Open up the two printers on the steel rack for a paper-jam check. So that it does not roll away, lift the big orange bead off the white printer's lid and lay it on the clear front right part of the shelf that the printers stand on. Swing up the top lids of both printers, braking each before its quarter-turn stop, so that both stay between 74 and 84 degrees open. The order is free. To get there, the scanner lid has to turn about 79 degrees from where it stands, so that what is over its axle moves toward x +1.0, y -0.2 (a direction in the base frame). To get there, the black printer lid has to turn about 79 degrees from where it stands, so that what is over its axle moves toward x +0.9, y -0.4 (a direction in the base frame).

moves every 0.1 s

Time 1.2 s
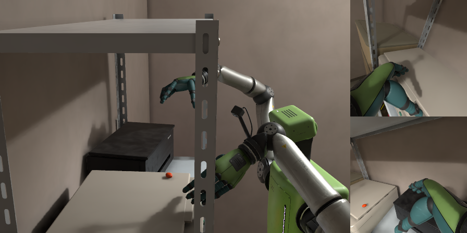C515 R500575593484568428404473496096t515488623i521606624m504606625r487607622l472604602e595587673 L511600479430564531542502591096t515512623i521394624m504394625r487393622l472396602e595617426

hold
Lm500502500
Li498500500m500519499r500511501l500502501
Li496500500m500544485r500542494l502524507
Li495500500m501556462r502564467l506554496
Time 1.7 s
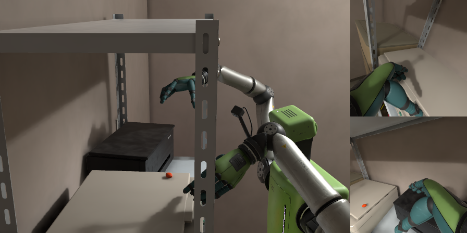C515 R500575593484568428404473496096t515488623i521606624m504606625r487607622l472604602e595587673 L511600479430564532542502591087t515512623i518395624m504427618r487421620l473410608e595617426

Lm502542456r503552448l507562468
Li498500500m502519468r502525456l504539454
Lm501504487l502512462
Lm501501494r500500495
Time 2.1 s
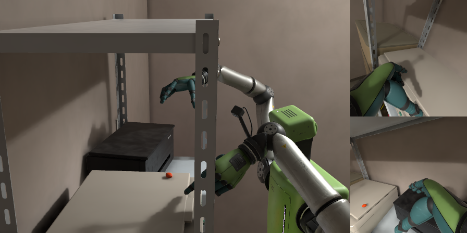C515 R500575593484568428404473496096t515488623i521606624m504606625r487607622l472604602e595587673 L511600479430564532542502591072t515512623i516395624m506456579r490461571l478461563e595617426

Li500501500m500500495r500499495l501499494
R502498502 L499500503500501500500t500494501i500506501
R506495505e501504504 L498500507499503499500t500489501i499511501l500500499
R511490509e499508509 L495499514498506497500t500488501i499515498
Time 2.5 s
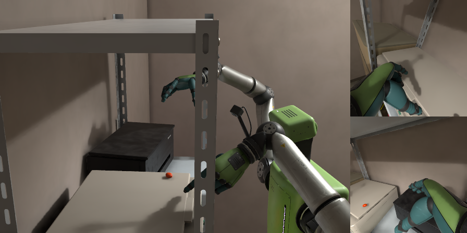C515 R502574594484568428404473496096t515488623i521606624m504606625r487607622l472604602e595588674 L511600481432565533545502589060t515504624i515404625m506456574r490460567l479461559e594616426

R515486512e497512513 L492499521497508496500t500489499i500514492
R517485514e496513513 L490499527496510496500t500489493i500513485
R518485515e497512511 L490499530496511495500t500487486i501511485
R514487512e497508508 L490498530496512495500t500489484i501510490
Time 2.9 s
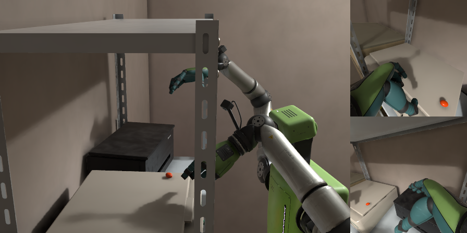C515 R509567600483568428404473496096t515488623i521606624m504606625r487607622l472604602e594593679 L507600493443572539559503581034t516488615i516422609m506456574r490460567l479461560e588611430

R509491508e497505505 L489498530496512495500t501491488i501504496
R505496504e497503503 L488499531496512494500i500503499
R502499501 L489500531496512495500i500503500
L489501529496512495500t500497499i500501500
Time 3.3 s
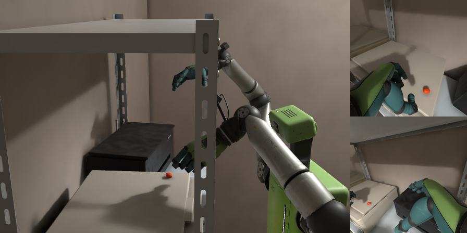C515 R511565602484568428404473496096t515488623i521606624m504606625r487607622l472604602e593595680 L502600507457579543573503568025t516482606i517427607m506456574r490460567l479461560e580605437

L488504526496511495500t500494499i501505499m500500499r500500498l500500499
L487509523497510496500t500498500i500501500m500500501r500500499l501500500
L488513518498509497500t500498500i500503499m500500499
L488515513498507497500t501493498i501508497m500500497r500500498l500500498
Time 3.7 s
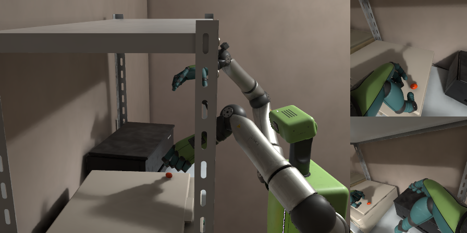C515 R511565602484568428404473496096t515488623i521606624m504606625r487607622l472604602e593595680 L497605516469584545582500557020t516478606i517430607m506456574r490460566l479461559e572604442

L489515509498505498500t500499500i500501500m500500499r500500501l500500501e493502503
L493511505499503499500t500501501i499497502m500500501r500500501l500500501
L498505501
hold
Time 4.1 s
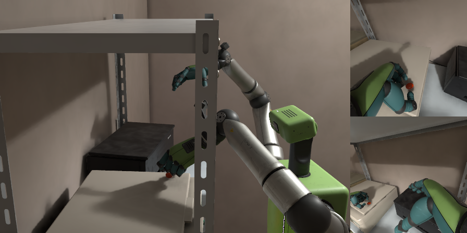C515 R511565602484568428404473496096t515488623i521606624m504606625r487607622l472604602e593595680 L495608518472585545584500554020t516477606i517429608m506456574r490460566l479461560e570605443

Li500499500
hold
L499501500500502500500
L498503501500506500500
L498504502500509500500
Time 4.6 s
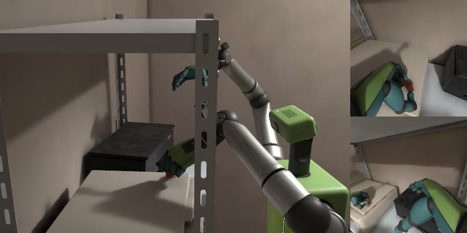C515 R511565602484568428404473496096t515488623i521606624m504606625r487607622l472604602e593595680 L495609518473585546586500550021t516477607i517428608m506456574r490460566l479461560e570606442

L498505502500510500500
L498505502500508500500
L498504501
L498505500
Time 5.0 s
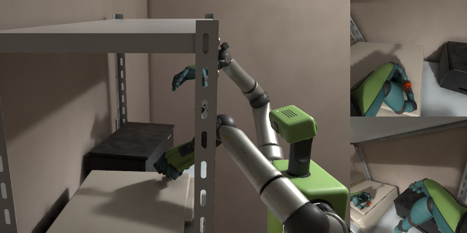C515 R511565602484568428404473496096t515488623i521606624m504606625r487607622l472604602e593595680 L494611519479585548592500540021t516477607i517428608m506456574r490460566l479461560e569609440

L498505499
L498505499
L498505499
L498504499
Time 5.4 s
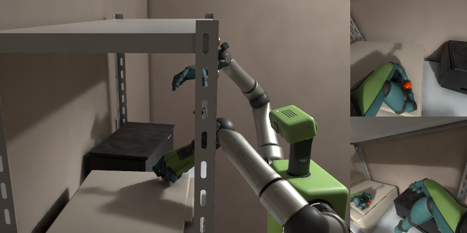C515 R511565602484568428404473496096t515488623i521606624m504606625r487607622l472604602e593595680 L493613519479585548591500540021t516477607i517428608m506456574r490460566l479461560e568610440

L498504499
L498505499
L498505500
L498505500
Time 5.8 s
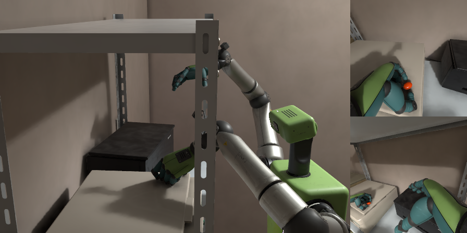C515 R511565602484568428404473496096t515488623i521606624m504606625r487607622l472604602e593595680 L492615519479585549591500540021t517478606i517428608m506456574r490460566l479461560e568611439

L500500500
hold
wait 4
Lt500499500i500501500
Lt501495500i501505500
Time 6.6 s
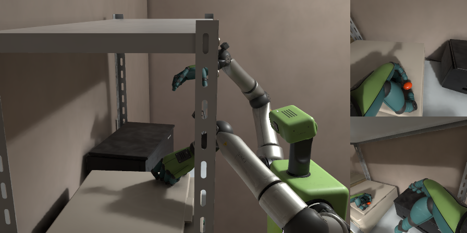C515 R511565602484568428404473496096t515488623i521606624m504606625r487607622l472604602e593595680 L492615518479585548591500540021t517478607i517428608m506456574r490460566l479461560e568611439

hold
Li500505500
Lt500498500i500505500
Li500505500
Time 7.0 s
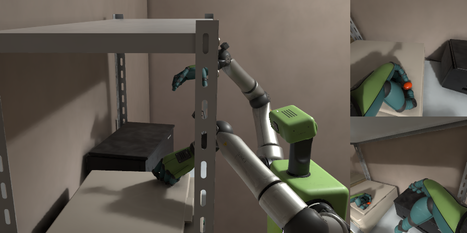C515 R511565602484568428404473496096t515488623i521606624m504606625r487607622l472604602e593595680 L492615519479585548591500540013t518473607i517434608m506456574r490460566l479461560e568611439

Lt500498500i501505500
Lt500497500i501505500
Lt500496500i501505500
Lt500499500i500501500
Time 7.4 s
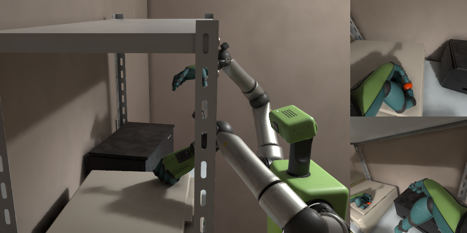C515 R511565602484568428404473496096t515488623i521606624m504606625r487607622l472604602e593595680 L492615519479585548591500540008t517470607i518439608m506456574r490460566l479461560e568611439

L500501500t500499499i500502499m500500499r500500498l500500499
Lm500500497r500500497l500500497
Lt500497499i500503499
L500501500t500498499m500500497r500500497l501500497
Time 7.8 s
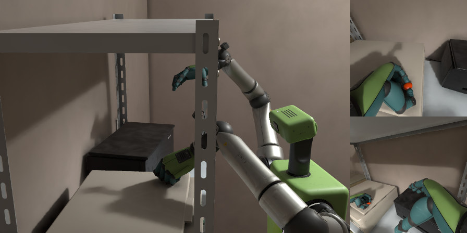C515 R511565602484568428404473496096t515488623i521606624m504606625r487607622l472604602e593595680 L492615519479585548591500540007t518470607i518440608m506456571r490460564l478461557e568611439

hold
hold
Lm500500499r500499499l500499499
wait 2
L501494502
L501486505
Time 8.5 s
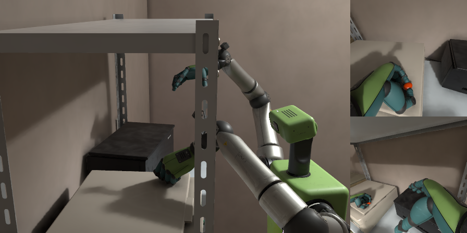C515 R511565602484568428404473496096t515488623i521606624m504606625r487607622l472604602e593595680 L492614519479585548591500540007t518469606i518439608m506456569r490459561l479460555e568611440

L503477510
L505472516500499500500
L508475527500498500500
L511482539500497500500e494475527
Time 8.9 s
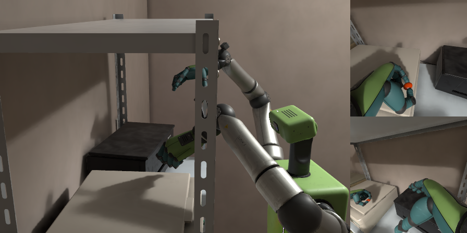C515 R511565602484568428404473496096t515488623i521606624m504606625r487607622l472604602e593595680 L495604526478585548591500542007t518469606i518439608m506456569r490459561l479460555e565604447

L513491547500497500500e494475530
L515497550500497500500e492477533
L515501550500497500500e492480534
L515504551501496500500i501504498m500500499e493480537
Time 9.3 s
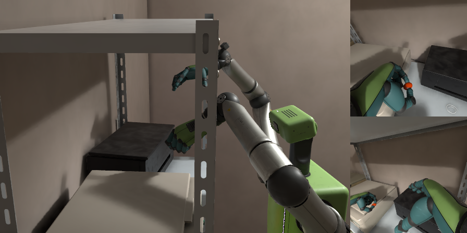C515 R511565602484568428404473496096t515488623i521606624m504606625r487607622l472604602e593595680 L501602547476585547589500546007t518469606i518439608m506456569r490459561l479460555e562594461

L514511550501496500500
L514519547500497500500
L512530540500498500500
L510539533500498500500e491497523
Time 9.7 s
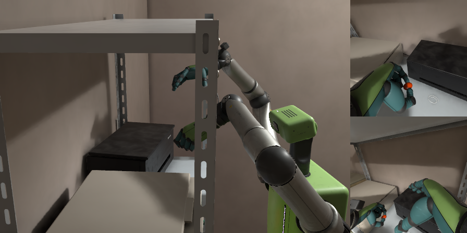C515 R511565602484568428404473496096t515488623i521606624m504606625r487607622l472604602e593595680 L507610568473585546586500551007t518469606i518440608m506456568r490459561l479460555e558588476

L507545522e491501516
L505549516500499500500e489505511
L504551512e487508510
L504551510500499500500e486509511
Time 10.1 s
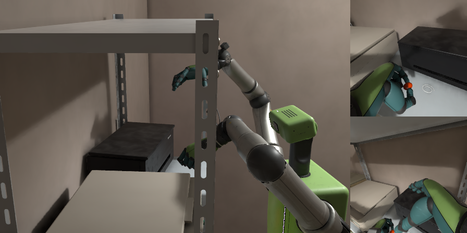C515 R511565602484568428404473496096t515488623i521606624m504606625r487607622l472604602e593595680 L509631576472585545585500553007t518469606i518440608m506456568r490459561l479460555e554590482

L503548508e486509511
L502542506e488509510
L501533503
L501522501
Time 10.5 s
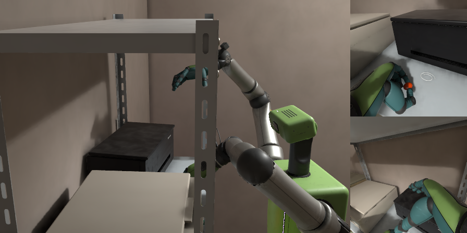C515 R511565602484568428404473496096t515488623i521606624m504606625r487607622l472604602e593595680 L510650578472585545585500553007t518469606i518440608m506456568r490459561l479460555e548594486

L501512500
L500504500
hold
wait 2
L500501500
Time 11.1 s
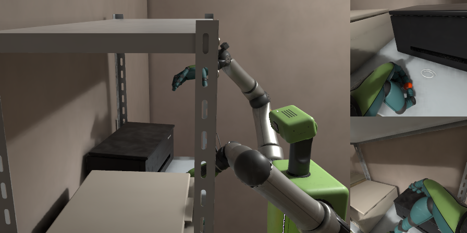C515 R511565602484568428404473496096t515488623i521606624m504606625r487607622l472604602e593595680 L510653578472585545585500553007t518469606i518440608m506456568r490459561l479460555e547595487

L500503500
L500505500
L500505500
L500504500
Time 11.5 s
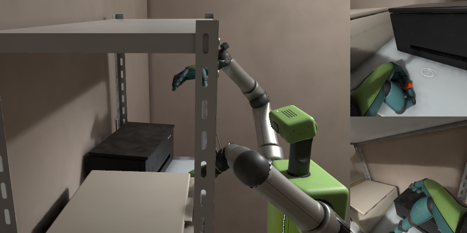C515 R511565602484568428404473496096t515488623i521606624m504606625r487607622l472604602e593595680 L510655578472585545585500553007t518469606i518440608m506456568r490459561l479460555e546596487

L500504500
L500505500
L500500500
hold
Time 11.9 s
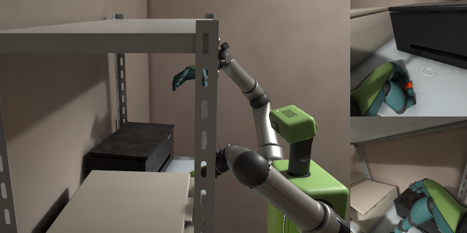C515 R511565602484568428404473496096t515488623i521606624m504606625r487607622l472604602e593595680 L510655578472585545585500553006t518469606i518440608m506456568r490459561l479460555e546596487

hold
hold
hold
hold
L500500500t499500500i500503499
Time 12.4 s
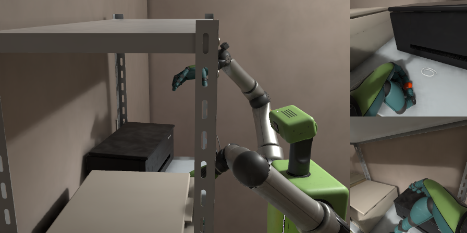C515 R511565602484568428404473496096t515488623i521606624m504606625r487607622l472604602e593595680 L510655578472585545585500553006t518469606i518440608m506456568r490459561l479460555e546596487

L500499500t499500500i500501500
Lt500501500i500499500
L500499500500499500500t500501500i500498500
L500498500t500502500i500498500
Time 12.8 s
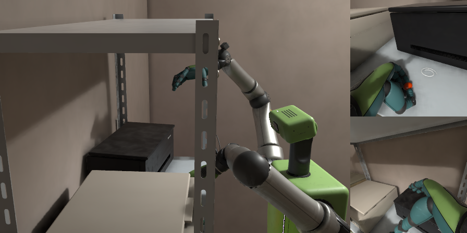C515 R511565602484568428404473496096t515488623i521606624m504606625r487607622l472604602e593595680 L510655578472585545584500554008t518470607i518438608m506456568r490459561l479460555e546596487

L500496500t500503501i500498500
L500491500t500506500i499493499m500500501r500500501l500500501
L499486500501500500500t499510500i499488499m500500503r500500502l500500502
L498480500503498502500t497512503i497484502m500500504
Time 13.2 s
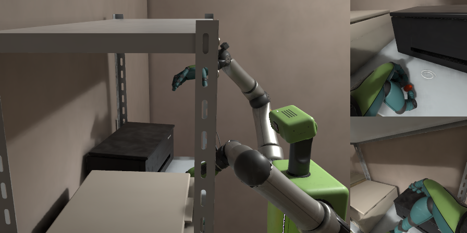C515 R511565602484568428404473496096t515488623i521606624m504606625r487607622l472604602e593595680 L510651578471585545584500554018t517477607i517431607m506456569r490459562l478460556e547595487

L496476499505496505500t497515511i498483511m500500504r500500502l500500502
L494474499508495507500t498515515i498484517m500500503r500500502
L492475499511494509500t500519513i499483513r500500502e509493495
L491476499512492510500t503519507i500487507l500500501
